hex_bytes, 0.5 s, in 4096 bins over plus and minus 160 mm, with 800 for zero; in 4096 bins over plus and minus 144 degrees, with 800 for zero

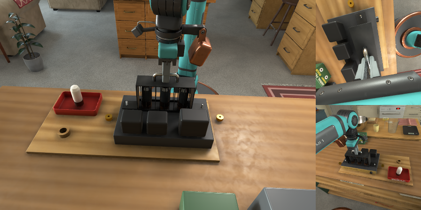R 32 365 526, 0 100 0, 4 0 100, 9. Base. Camera 547, 1 68 74, 100 -2 0

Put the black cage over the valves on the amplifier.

7F67F07BF800800800A28800800800
